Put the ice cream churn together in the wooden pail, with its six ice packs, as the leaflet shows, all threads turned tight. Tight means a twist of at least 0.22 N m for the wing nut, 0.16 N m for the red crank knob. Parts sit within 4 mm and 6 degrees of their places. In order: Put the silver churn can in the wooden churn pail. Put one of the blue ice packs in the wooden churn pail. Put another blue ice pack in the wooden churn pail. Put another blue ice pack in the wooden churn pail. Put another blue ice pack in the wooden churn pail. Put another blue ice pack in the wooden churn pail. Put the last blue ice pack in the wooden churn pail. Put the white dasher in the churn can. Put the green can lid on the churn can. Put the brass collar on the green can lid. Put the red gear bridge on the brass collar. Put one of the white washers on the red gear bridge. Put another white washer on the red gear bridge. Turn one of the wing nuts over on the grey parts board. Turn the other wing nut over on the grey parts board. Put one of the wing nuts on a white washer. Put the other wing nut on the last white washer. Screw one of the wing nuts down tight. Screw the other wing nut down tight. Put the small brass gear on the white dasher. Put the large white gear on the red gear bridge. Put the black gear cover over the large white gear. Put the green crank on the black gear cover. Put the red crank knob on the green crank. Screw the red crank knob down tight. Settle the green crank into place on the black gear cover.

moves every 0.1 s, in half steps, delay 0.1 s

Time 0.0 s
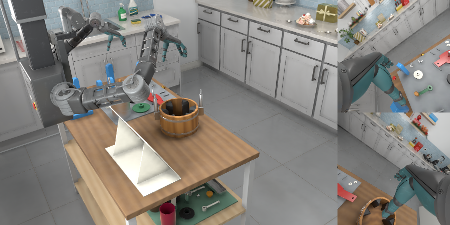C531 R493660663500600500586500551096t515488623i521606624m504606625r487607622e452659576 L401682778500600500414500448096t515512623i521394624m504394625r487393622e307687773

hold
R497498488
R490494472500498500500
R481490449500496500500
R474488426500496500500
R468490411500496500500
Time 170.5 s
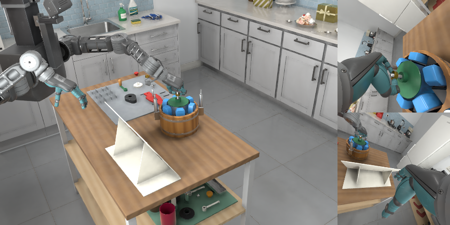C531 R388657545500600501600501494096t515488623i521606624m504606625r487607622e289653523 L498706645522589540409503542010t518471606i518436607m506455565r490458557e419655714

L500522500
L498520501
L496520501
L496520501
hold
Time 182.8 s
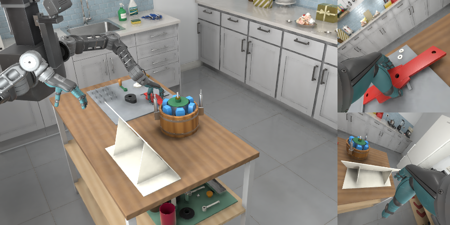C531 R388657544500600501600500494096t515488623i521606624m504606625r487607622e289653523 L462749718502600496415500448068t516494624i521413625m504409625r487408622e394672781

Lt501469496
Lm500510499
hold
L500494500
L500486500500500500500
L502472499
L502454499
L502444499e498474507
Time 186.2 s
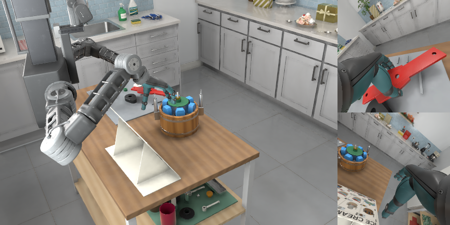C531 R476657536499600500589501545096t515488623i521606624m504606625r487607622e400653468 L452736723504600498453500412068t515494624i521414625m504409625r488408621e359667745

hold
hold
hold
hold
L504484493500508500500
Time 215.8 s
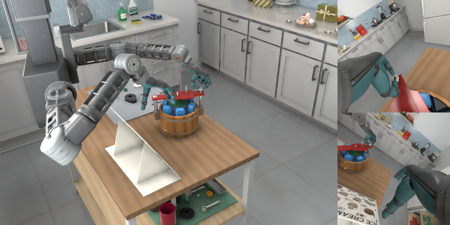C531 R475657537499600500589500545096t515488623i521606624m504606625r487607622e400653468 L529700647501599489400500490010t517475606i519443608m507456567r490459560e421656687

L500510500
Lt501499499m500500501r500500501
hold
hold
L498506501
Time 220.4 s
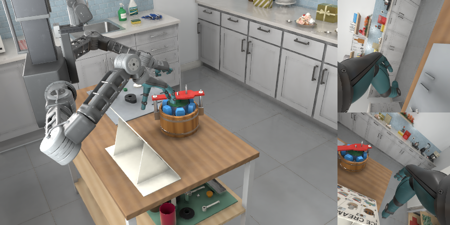C531 R475657537499600500589500545096t515488623i521606624m504606625r487607622e400653468 L474719745498579562402512482018t517477607i517430608m507456574r490460566e369656742

L449530590521496500500e454508515
L449530590521496500500
L451532589521496500500
L451534589520496498500
L450538587518496499500
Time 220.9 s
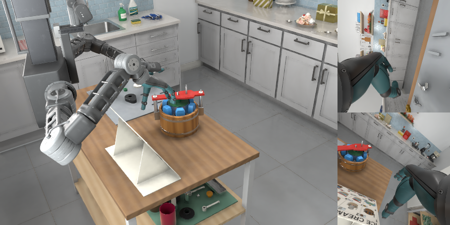C531 R475657537499600500589500545096t515488623i521606624m504606625r487607622e400653468 L460727770496565576403516481018t517477607i517430608m507456574r490460566e357660746

L450544587516496499500
L453550582516498499500e480514502
L459554574515498500500e494514500
L474552547511498501500e508516498
L488546522506500500500e513518496
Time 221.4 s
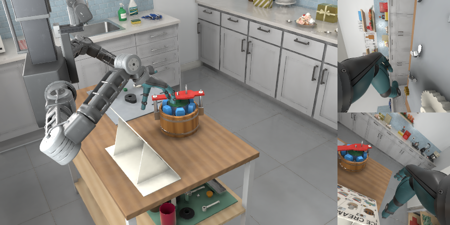C531 R475657537499600500589501545096t515488623i521606624m504606625r487607622e400653468 L448741790493554584404518481018t517477607i517430608m507456574r490460566e353665746

L496526507504500499500e510508497
hold
hold
hold
L500510500500496500500
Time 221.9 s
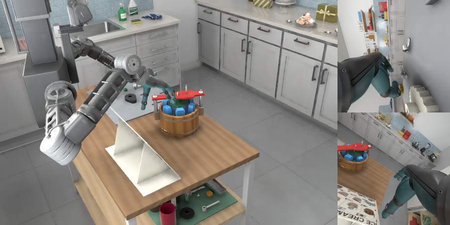C531 R475657537499600500589500545096t515488623i521606624m504606625r487607622e400653468 L447744791494553585404519481018t517477607i517430608m507456574r490460566e355666746

L498522499500494500500
L499526498
L500526500
L500522500
L500518500
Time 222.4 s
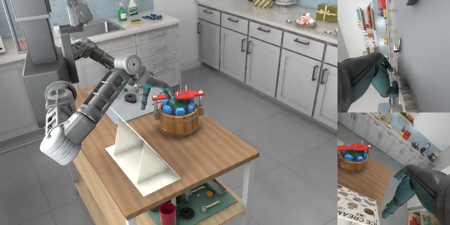C531 R475657537499600500589500545096t515488623i521606624m504606625r487607622e400653468 L447750791491553585404519479018t517477607i517430608m507456574r490460566e358669745

L500510500
hold
hold
Lt502495500i501505500
hold
Li500505500
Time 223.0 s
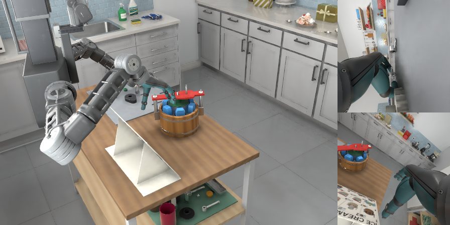C531 R475657537499600500589500545096t515488623i521606624m504606625r487607622e400653468 L447751791491553585404519478015t515474606i518433608m507456574r490460566e359669744

Li500505500
Li500505500
Lt501502500i500505500
Lt501503500i500505500
Li500505500
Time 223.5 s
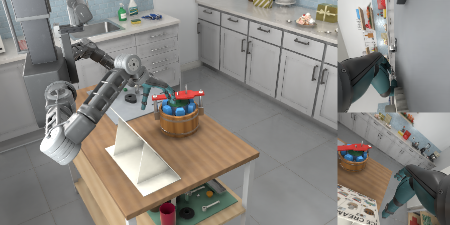C531 R475657537499600500589500545096t515488623i521606624m504606625r487607622e400653468 L447751791491553585404519479010t516473606i518440608m507456574r490460566e359669744

Lt501501500i500501499
Lt502497500i501502499
Lt502494499i501503498m500500497r500500497
hold
Lt502496499i500504499m500500497
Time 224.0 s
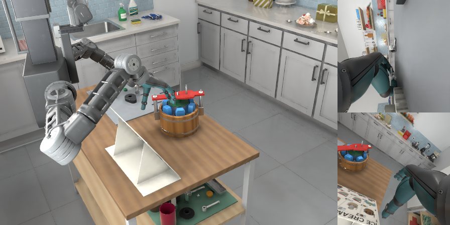C531 R475657537499600500589500545096t515488623i521606624m504606625r487607622e400653468 L447751791491553585404519479005t516470606i519443607m507456572r490460563e359669744

Lt502497499i501505498m500500497r500500497
Lm500500497
L502500499m500500497r500500497
Lm500500497r500499497
hold
Lm500500497r500499498
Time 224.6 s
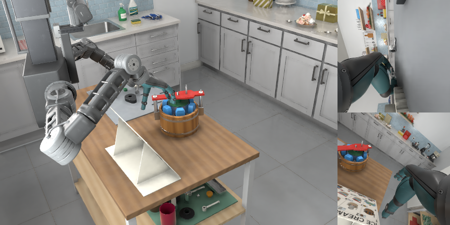C531 R475657537499600500589500545096t515488623i521606624m504606625r487607622e400653468 L447751791491553585404519479004t516468606i519443608m507456566r490459558e359669744

L502490499498500499500
L500468500494500500500m500500497r500499498
L499440502487498498500t500499499i500505498m500499498
L497416505476498495500t499500499i500503499m500499500r500499500
L499406504466498491500m500500502r500500502
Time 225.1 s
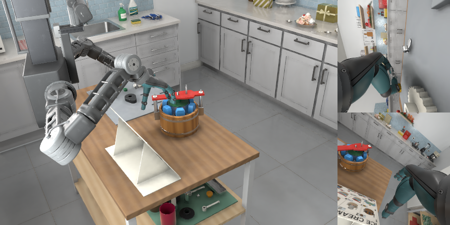C531 R475657537499600500589500545096t515488623i521606624m504606625r487607622e400653468 L447740791492562578405518476005t518469606i519443608m507455563r490458556e351664746

L499408504464498492500m500501503r500500503
L501416504464498492500i500504498m500501503
L501420502464500492500
L501426502462500492500
L501430502462498492500
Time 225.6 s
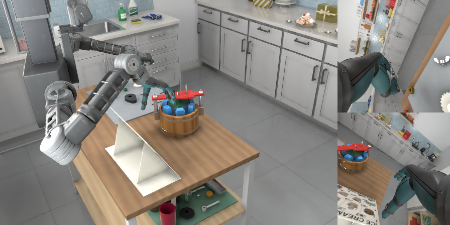C531 R475657537499600500589500545096t515488623i521606624m504606625r487607622e400653468 L447720791497583556406517469005t517470606i518443608m507456567r490458559e339659747

L504442499464498492500m500500501r500501501
L504462493464498490500
L504496493462498490500
L503534495462498492500
Re501500502 L502558499464498492500e513498500
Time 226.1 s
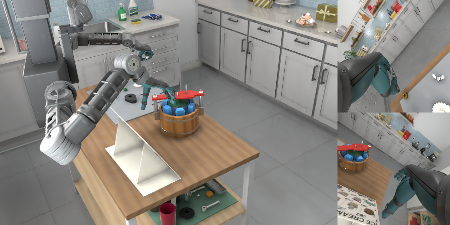C531 R475657537499600500589500545096t515488623i521606624m504606625r487607622e400653468 L448712789503597524408512462005t517470606i518443608m507456568r490459560e336657747

L501564502464498492500
L499566504462498492500
L499574502462498492500
L499578502464498492500
L499584502464498492500
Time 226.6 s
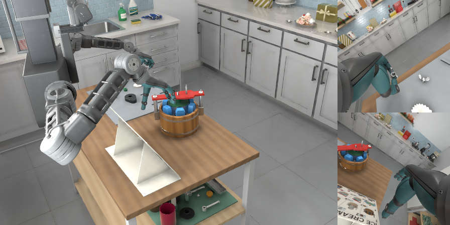C531 R475657537499600500589500545096t515488623i521606624m504606625r487607622e400653468 L448733788511598486410504458005t517470606i518443608m507456568r490459560e344660747

L499586504466498491500
L499584504468498491500
L499572502477498492500
L500556500489498497500t499499499i501504498
L500534500t499498499m500500499r500499499
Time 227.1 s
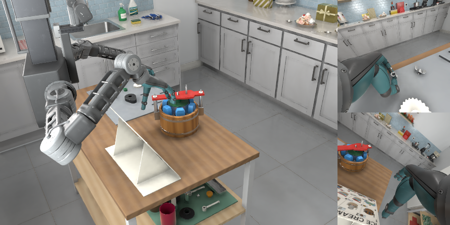C531 R475657537499600500589501545096t515488623i521606624m504606625r487607622e400653468 L448753788517592464410500456005t517470606i518443608m507456568r490459560e354672745

hold
Lt499499500i500503499
L499506498
Lt498498499i500504498
Lt499499499i500502499
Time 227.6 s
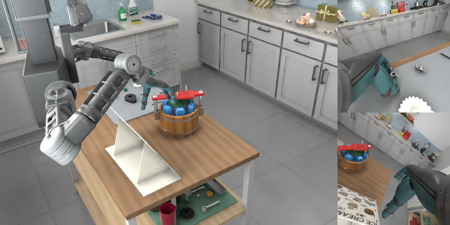C531 R475657537499600500589500545096t515488623i521606624m504606625r487607622e400653468 L448754788518591464410500455005t518470606i519443607m507456567r490458559e355673744

Lt500499500i501500500
Lt500502500i500498500
Lt500505501i500496500
Lt498511501i498486500m500500502r500501502
Lt498511501i498483500m500500505r500501504
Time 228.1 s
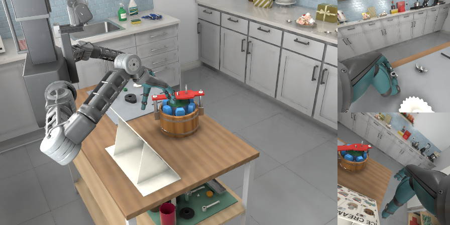C531 R475657537499600500589500545096t515488623i521606624m504606625r487607622e400653468 L448754788518592464411500455010t518472605i519439607m507456567r490458560e355673744

Lt497513502i497484500m499500506r500501505
L497506497t497511501i498489500r500501504
Lt498503501i499498500m500500503r500501503
Li500503500m500500501
Lt499496499i501508499m500500498r500500498
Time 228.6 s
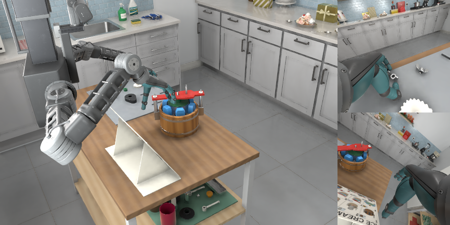C531 R475657537499600500589500545096t515488623i521606624m504606625r487607622e400653468 L449754788518591464411500455026t517481606i516423607m506457573r490460565e355673744

Lm500500497
Lm500500497r500500497
L497504503t499497500i500503500m500500497r500500497
L493500512t499497500m500500497e499510498
L491494519t498496500i500503500m500500497r500500497e498514499
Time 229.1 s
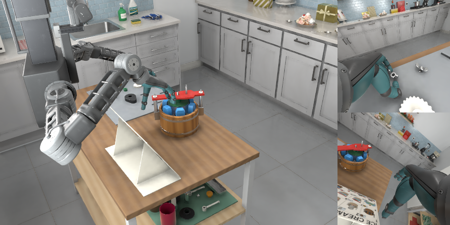C531 R475657537499600500589500545096t515488623i521606624m504606625r487607622e400653468 L447754789517592464410499455018t518477606i517431606m506456569r490460561e355674744

L490492522t498501501i499497502m500500505r500500505
L492492517
L498496507m500500506
L501498502i500499500
hold
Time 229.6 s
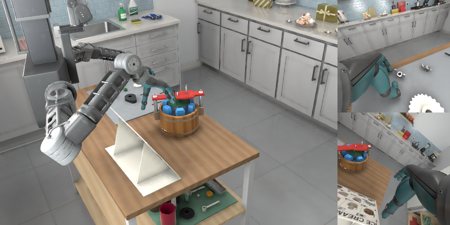C531 R475657537499600500589500545096t515488623i521606624m504606625r487607622e400653468 L446753793517592464410499455020t516477606i517429608m506457574r490460566e356675744

L500500500
L500500500
L501500502
hold
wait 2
L500480500
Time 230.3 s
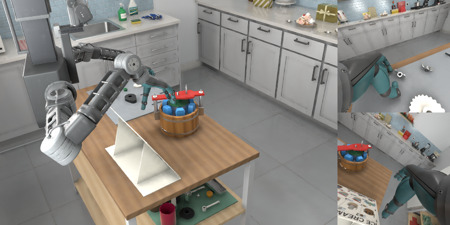C531 R475657537499600500589500545096t515488623i521606624m504606625r487607622e400653468 L446753793517592464410500456020t516478606i517429608m506457574r490460566e356675744

L500454500
L501428502502502499500
L500410500504504501500
L498398494505506503500
L497396488507506502500
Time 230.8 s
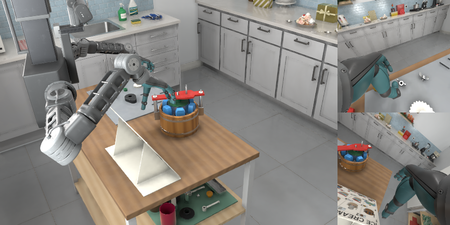C531 R475657537499600500589500545096t515488623i521606624m504606625r487607622e400653468 L446733792516593466409500458020t516478606i517429608m506457574r490460566e348666746

L496398485507506502500
L492400481507508502500
L491400476509508504500
L487402470509508504500
L486404465509510504500
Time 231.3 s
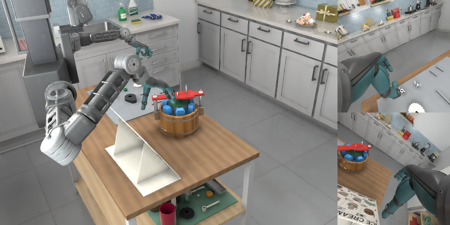C531 R475657537499600500589500545096t515488623i521606624m504606625r487607622e400653468 L443705787512596473407501464020t516478606i517429608m506457574r490460566e337658747

L484406459511510503500
L480410454511510503500
L477414448509510504500
L475418443510510505500
L473422437512510505500
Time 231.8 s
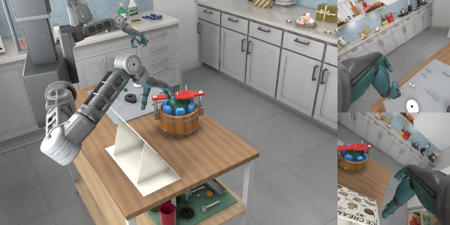C531 R475657537499600500589500545096t515488623i521606624m504606625r487607622e400653468 L438681774507598483404502472020t516478606i517429608m506457574r490460566e329655746

L470430432511510503500
L466436427509510504500
L465442423509510504500
L466448418509510504500
L463456415507508504500
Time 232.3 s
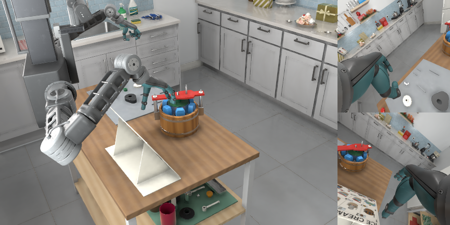C531 R475657537499600500589500545096t515488623i521606624m504606625r487607622e400653468 L430665756503600492402502480020t516478606i517429608m506457574r490460566e323654745

L460462412507508504500
L460472412507508504500
L461480416505506503500
L470488432503504503500
L478496452502504501500e499504502
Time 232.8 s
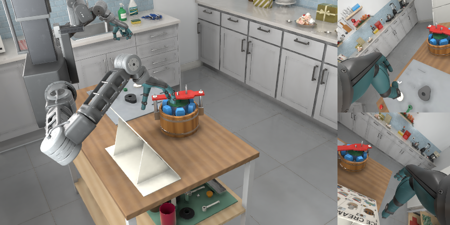C531 R475657537499600500589500545096t515488623i521606624m504606625r487607622e400653468 L418657732500600500401500486020t516478606i517429608m506457574r490460566e317654743

L491500476
hold
L500500500
hold
hold
B500501505
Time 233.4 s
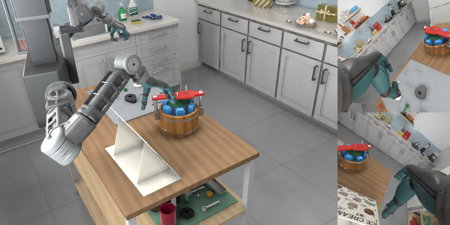C531 R475657537499600500589500545096t515488623i521606624m504606625r487607622e401653468 L417656729500600500401500487020t516478606i517429608m506457574r490460566e317655743

B499503513
B499505522
B499507531
B498508540
B498510549
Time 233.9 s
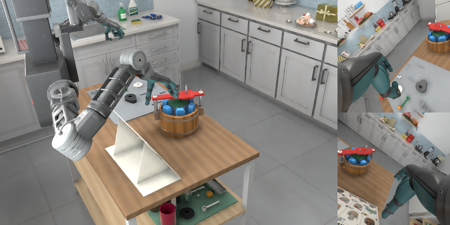C531 R480657551499600500584500554096t515488623i521606624m504606625r487607622e412653476 L404656737500600500402500478020t516478606i517429608m506457574r490460566e303655742

B498512556
B498514562
B499516567
B500518572
B501518576
